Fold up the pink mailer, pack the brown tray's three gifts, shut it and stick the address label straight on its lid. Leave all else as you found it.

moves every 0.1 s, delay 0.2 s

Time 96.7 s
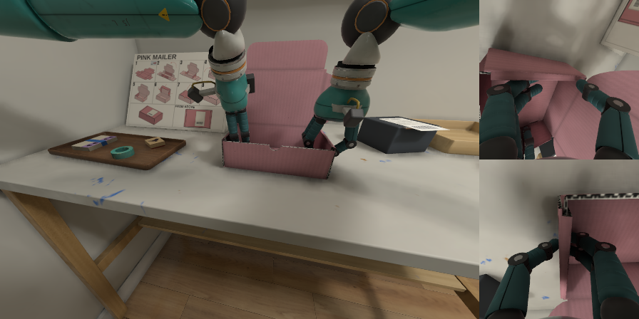C529 R548542329502599513402500520003t500494643i512514645m488514645e601472272 L500530345512584553490448585053t500536645i512466646m488466647e418480307 E512528

L499500501
L498500501499500500500
L498501501
L498502501499500500500
L498503501498500501500
L499504501498500501500
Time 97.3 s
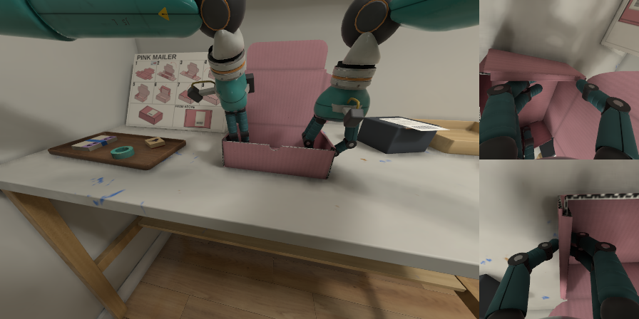C529 R548542329502599513402500520003t500494643i512514645m488514645e601471272 L500531346512584553490448585053t500536645i512466647m488466647e418480307 E512528

L499504501498500500500
L499505501498500500500
Rt500521488i500476487m500481491 L499506501498500501500
L499507501497500501500i500501500
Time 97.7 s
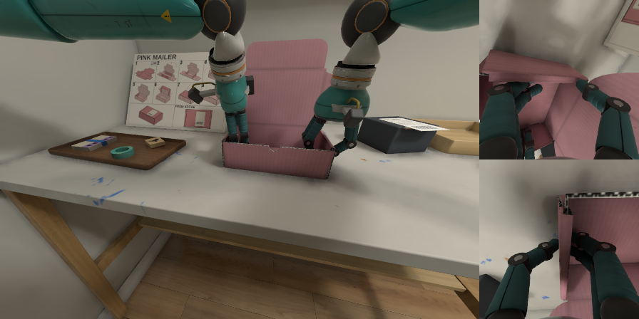C529 R548542329502599514402500520003t500494643i512514645m488514645e601472272 L500532346512585551491450586053t500536645i512467646m488466647e418480307 E512528

hold
hold
L499507501
L499508501t500498500i500499500
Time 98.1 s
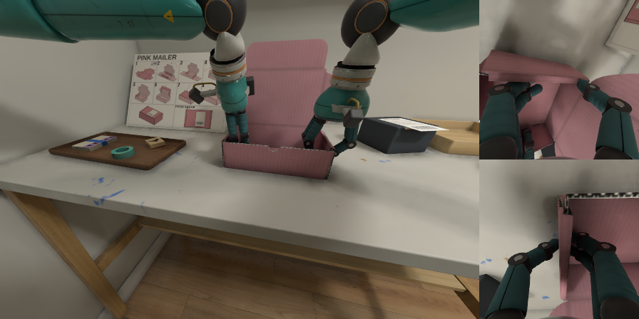C529 R548542329502599514402500520003t500494643i512514645m488514645e601472272 L500532346512586549491452587053t500537645i512467646m488466647e419480307 E512528

L499508501499498500500
L500509501498496500500t500497501
L501508501498494500500
L502508501498492500500
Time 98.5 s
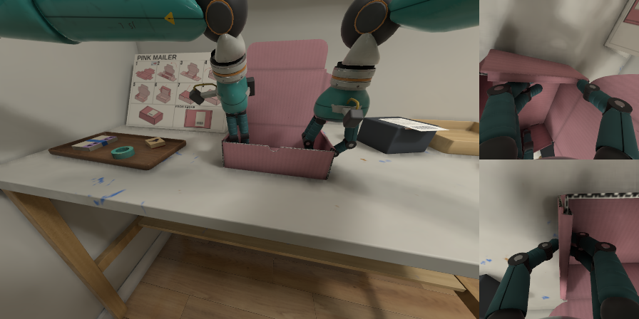C529 R548542329503599514402500520003t500494643i512514645m488514645e601472272 L500532346511586550490451586054t500537645i512467646m488466647e419480307 E512528

L503508501498491500500
L503508500497492500500t500497501i500499500
L502508500497494500500
Lt500496501
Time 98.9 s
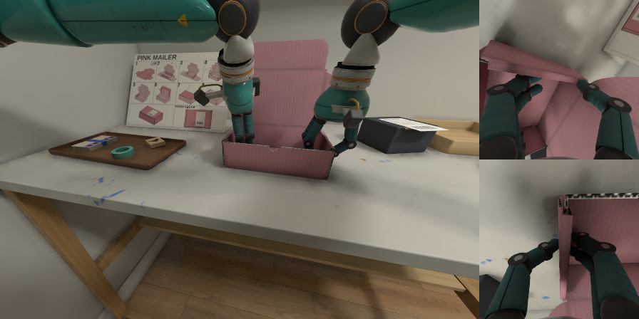C529 R548543329503599514402500520003t500494643i512514645m488514645e601472272 L501532346505586552481450585053t500537645i512467646m488466647e423481308 E512528

hold
hold
R501499500501499501500t500511494i500487494m500490496 L499508501497502500500t500495500
R500498500502499502500t500501500i500499500m500499500 L498508500497504500500
